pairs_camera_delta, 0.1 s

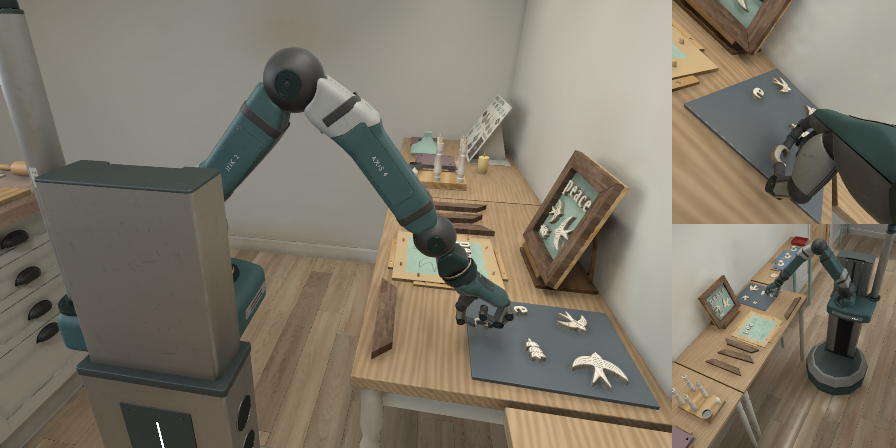R 289 208 837, -1 89 45, 99 8 -15, 13, tips 17 27 107, 18 66 108, 6 45 63. Base. Camera 1432, 1 -91 -42

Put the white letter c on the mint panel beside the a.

grip=-13 thumb thumb_x=+0 thumb_y=+6 thumb_z=-3 index index_x=+1 index_y=-7 index_z=-3 middle middle_x=+0 middle_y=+0 middle_z=+0 | base forward=+3 left=+0 turn_left=+0.0
